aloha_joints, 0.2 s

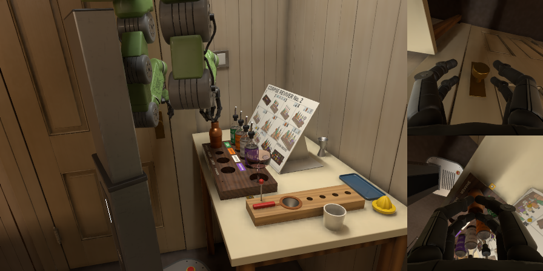R joints -53 -9 73 46 54 -140 90, 345 155 168, 0 0 -100, 95 30 0, 0, tips 18 -8 146, 18 8 146, -18 7 145, -18 -8 145. L joints 55 -35 31 128 119 142 55, 211 425 151, 6 25 -97, -97 22 0, 65, tips 18 40 147, 18 -41 147, -18 -40 147, -18 40 147. Torso joints 827. Base. Camera -242 -812 529, 45 81 -36, 86 -51 -7
[0.952, -0.610, 0.533, 2.236, 2.072, 2.471, 0.954, 0.52, 0.018, 0.040, 0.147, 0.018, -0.041, 0.147, -0.018, -0.040, 0.147, -0.018, 0.040, 0.147, -0.928, -0.161, 1.268, 0.796, 0.942, -2.445, 1.567, 0.00, 0.018, -0.008, 0.146, 0.018, 0.008, 0.146, -0.018, 0.007, 0.145, -0.018, -0.008, 0.145, 0.827, 0.000, 0.000, 0.000]

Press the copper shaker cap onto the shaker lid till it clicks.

[0.949, -0.613, 0.542, 2.228, 2.071, 2.471, 0.957, 0.51, 0.018, 0.040, 0.147, 0.018, -0.041, 0.147, -0.018, -0.040, 0.147, -0.018, 0.040, 0.147, -0.926, -0.147, 1.213, 0.818, 0.923, -2.416, 1.545, 0.02, 0.019, -0.009, 0.146, 0.018, 0.009, 0.147, -0.018, 0.010, 0.147, -0.018, -0.010, 0.147, 0.826, 0.000, 0.000, 0.000]
